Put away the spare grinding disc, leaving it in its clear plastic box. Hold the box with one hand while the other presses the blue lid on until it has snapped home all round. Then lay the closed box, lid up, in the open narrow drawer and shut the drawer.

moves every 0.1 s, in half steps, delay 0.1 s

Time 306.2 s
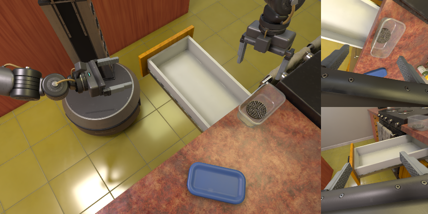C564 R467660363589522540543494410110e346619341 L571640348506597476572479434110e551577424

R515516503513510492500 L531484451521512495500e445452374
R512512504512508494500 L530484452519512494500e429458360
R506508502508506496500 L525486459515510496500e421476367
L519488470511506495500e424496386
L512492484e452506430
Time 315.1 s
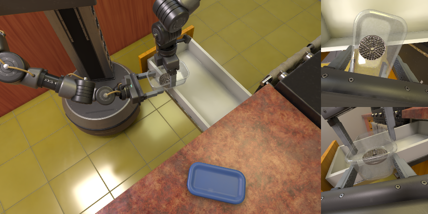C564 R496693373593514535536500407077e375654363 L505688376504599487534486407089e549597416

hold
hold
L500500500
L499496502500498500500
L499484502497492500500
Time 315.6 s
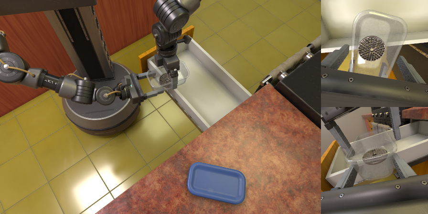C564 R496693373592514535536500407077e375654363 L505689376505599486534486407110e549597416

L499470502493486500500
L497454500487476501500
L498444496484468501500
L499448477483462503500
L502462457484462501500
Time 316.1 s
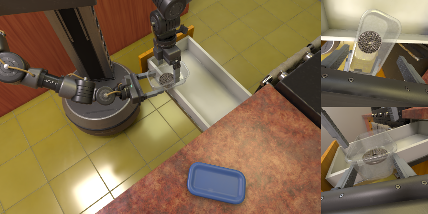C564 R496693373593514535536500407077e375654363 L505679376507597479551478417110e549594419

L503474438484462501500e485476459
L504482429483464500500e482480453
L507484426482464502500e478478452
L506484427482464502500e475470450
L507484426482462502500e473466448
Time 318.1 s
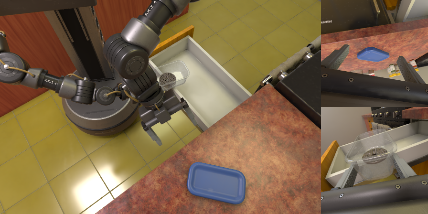C564 R496693373593514535536500407077e375654362 L510662306549578460585469543110e514579372

L505484432483464500500
L506484430482464502500e440530457
L508484431482464502500e439540458
L510488435483464500500
L512494442483464500500
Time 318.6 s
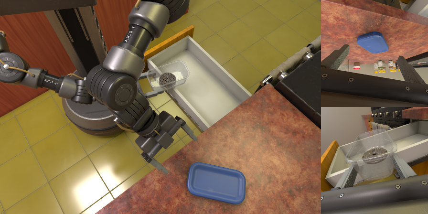C564 R496693373593514535536500407077e375654362 L511658288560573467567478571110e499585361

L516500450483464500500
L523510462483462500500
L526518472483466500500
L522518484487474501500
L517514493490482500500
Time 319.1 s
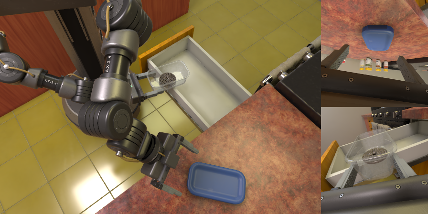C564 R496693373593514535536500407077e375654362 L516660278568570477541490591110e477596352

L512510497493488500500
L512510497493490500500e462534495
L509510491493492500500e474524498
L514512498493488500500e492514501
L521520505496484499500e503508502
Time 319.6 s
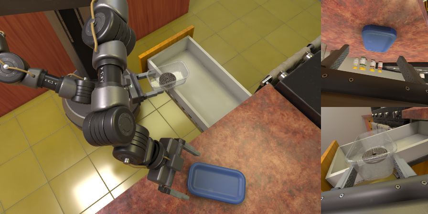C564 R496693373593514535536500407077e375654362 L519663277570569479532497595110e467605351

L523522509497482500500e513504502
L518520513500484500500e517502500
hold
hold
hold
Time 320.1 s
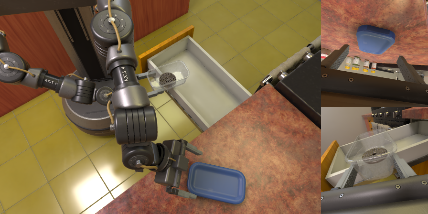C564 R496693373592514535536500407077e375654363 L522666278571568484523499597110e468607351

hold
L501500498
L507506497
L515512496
L530526492e537520507
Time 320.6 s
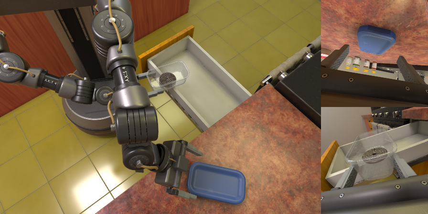C564 R496693373593514535536500407077e375654363 L523667278571568484523499597110e469607351

L543536489e556532511
L551544488e560544516
L548540488e547546517
L536532491e528540513
L522520494e516528509
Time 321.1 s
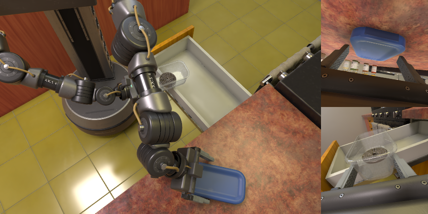C564 R496693373592514536536500407077e375654362 L533676275571568484522499597110e480615354

L511510495498500499500
hold
hold
L498498499500500500480
hold
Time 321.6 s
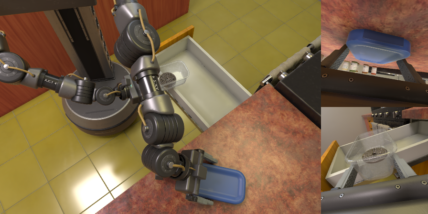C564 R496693373593514535536500407077e375654363 L536678275571568484522499597110e481619355

hold
hold
L500496500500502500500
L498488499500510500500e537498510
L498478499499518502491e571504524
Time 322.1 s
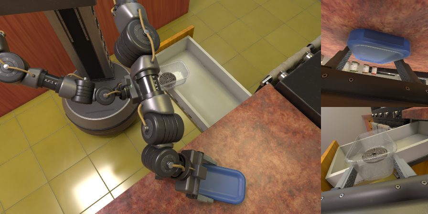C564 R496693373593514535536500407077e375654363 L535678275571568484523499597097e481618355

L496474512500528503500e606514545
L494476525500536503500
L490484542500540503500
L487492552502540504500
L485498555503540502500
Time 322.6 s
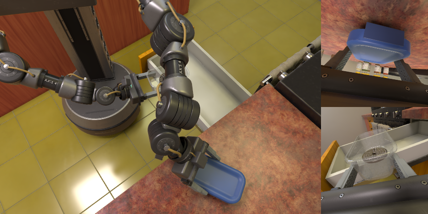C564 R496693373592514535536500407077e375654363 L533673280563569465549500587097e505622366

L485500555503540502500
L483502557500542503500
L482500559500542503500
L482500559502542504500e569504582
L481500558502542504500e563494580
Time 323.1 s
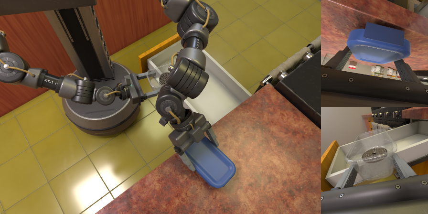C564 R496693373593514535536500407077e375654363 L530672294546571446576500565097e526629385

L481500558502542504500
L479502559500542503500
L479500559500542503500
L479500559500542503500
L479498559502542504500
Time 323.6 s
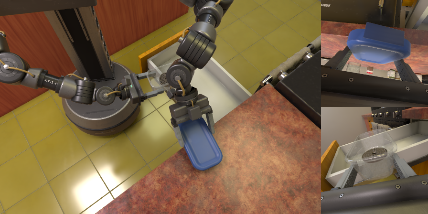C564 R496693373593514535536500407077e375654362 L525673308524572435594501535097e540627405

L479498559502542504500
L479498559500542503500
L478500561500542503500
L480500562500542503500
L481498560500542503500
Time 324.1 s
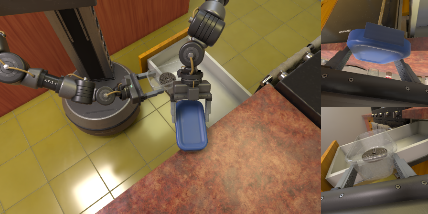C564 R496693373593514535536500407077e375654362 L521673323498573432600503501097e549622424

L480498562500542503500
L480500562500542503500
L480500562500542503500
L481502563502540504500
L481502563502540504500
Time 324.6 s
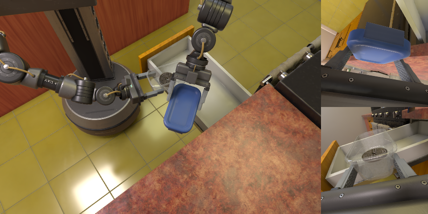C564 R496693373593514535536500407077e375654362 L516673338473573438594505465097e552614440

L480502565500540503500
L480502565500540503500
L482502566500542503500
L482502566503542502500
L483504564503540502500
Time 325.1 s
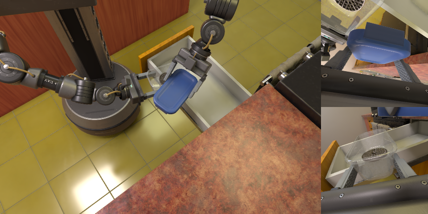C564 R496693373593514535536500407077e375654362 L512673355451573452576508435097e553606448

L482504566500540503500
L484504567500540503500
L484506567500540503500
L485510561503540502500
L488514543503534502500
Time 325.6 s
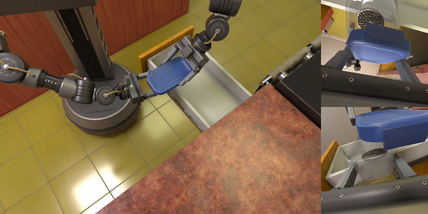C564 R496693373593514535536500407077e375654362 L508675371437572472549510413097e553603452

L494514523502526501500
hold
L498504503
L499500502500500500500
hold
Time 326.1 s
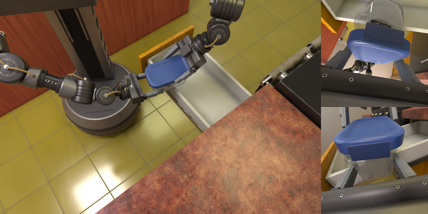C564 R496693373592514535536500407077e375654362 L507677376433572482536511407097e553606449

hold
L498508499
L497516500
L497518500
L499512502
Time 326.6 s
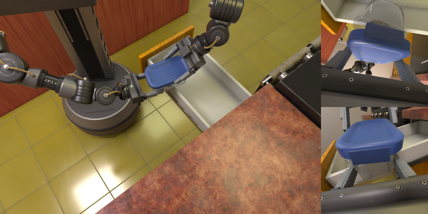C564 R496693373593514535536500407077e375654362 L507679376432572482536511407097e553607449

L496506505
L495502511498500499500
L495504511489500492500
L498508506479500488500
L505506506481502492500
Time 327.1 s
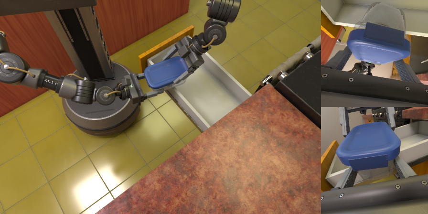C564 R496693373592514536536500407077e375654362 L506681377435573478537505407097e553605450

L511504505490502500500
L510508503497502508500
L506514502497502510500
L501516498498500506500
L497518498
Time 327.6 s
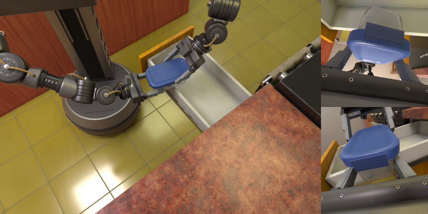C564 R496693373593514535536500407077e375654363 L507683378432568473536499407097e553602453

L495518496501500498500
L495524496
L495524496
hold
hold
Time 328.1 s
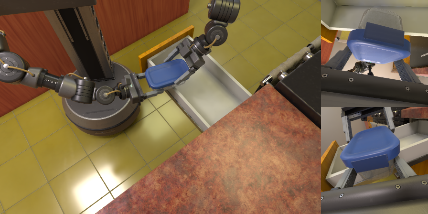C564 R496693373593514535535501406077e375654363 L507684377431567473535498406097e553604452

R500500500 L497522498
hold
L498518499
L500512500
L503506500
L503502500
R500500500498498499533 L503500500
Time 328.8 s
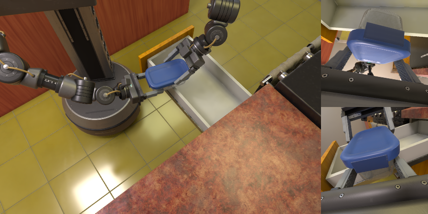C564 R496693373593514535535501406077e375654362 L507684377431568473535499406097e553603452

hold
hold
R498500499497500500500
hold
hold
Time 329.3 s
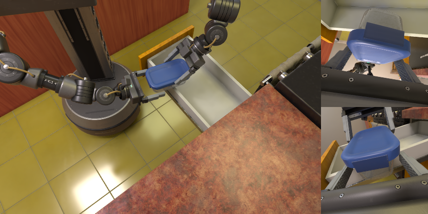C564 R496693373593514535535500407110e375654362 L507684377432568473536499407097e553603453

L500498500
L500494500
L500492500
R499498502
hold
hold
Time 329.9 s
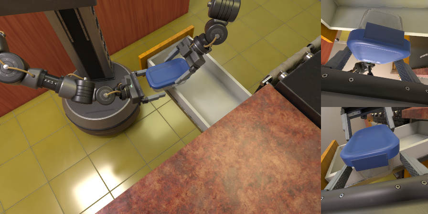C564 R496693373593514535536500407110e375654362 L507683377432569473536499407097e553603453

hold
R488498496 L508492503
R473496490 L520486510
R448490477 L542482520500494500500
R427484467 L559482528500486500500
R414480448 L573486538500474500500e488444543
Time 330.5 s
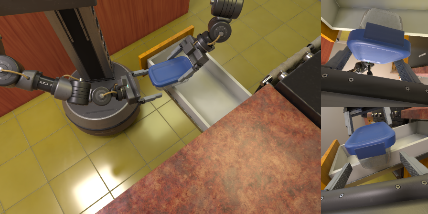C564 R491692371593514535535499406110e369653358 L512681379433569472537499407097e553600455

R414478435 L578494542499466502500
R424478428 L576506542500462503500
R436480431 L569520538500466503500
R453486446 L550546526502478501500
R470492466 L528568516500490500500
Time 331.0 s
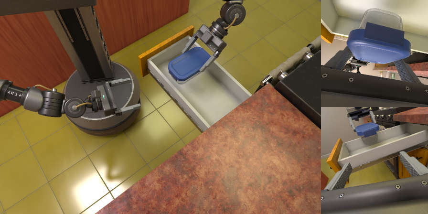C564 R472687356593514535535499406110e350648347 L530681388441568456560499420097e550588465

R486496485 L510580507
L503576502
L499558502
L497540500
L497526500
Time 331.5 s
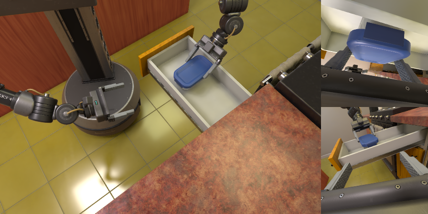C564 R468686352593514535536500407110e346647346 L534698390443568453563500423097e552598460

L498520499500500500513
R500500500 L500512500
hold
hold
hold
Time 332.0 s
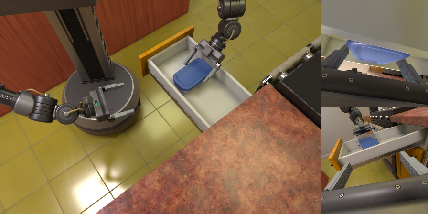C564 R468686352593514535536500407110e347647346 L534703390443568453563500423110e553601458

hold
L500486500
L499470502
L495444504
L490428510500500500460
L475432531500494500460
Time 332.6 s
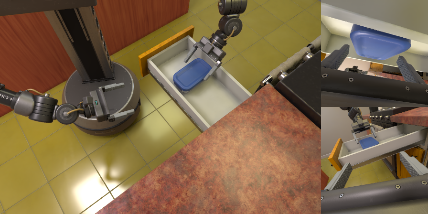C564 R468686352593514535536500407110e347647346 L534698390443568453564500423110e552597460

L459452554500490500460
L440472575503484500460e477438552
L434482588503484500460
L428484593500482500460
L428486596500482500460
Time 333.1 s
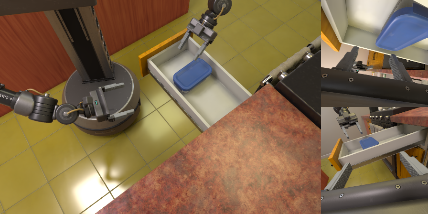C564 R468686352593514535536500407110e347647346 L523686404449569449571500429064e548581471

L426486595500482500460
L428488593502484501465
L428490593502484501500
L430498593502482501500
L441520578501482498500e500532524
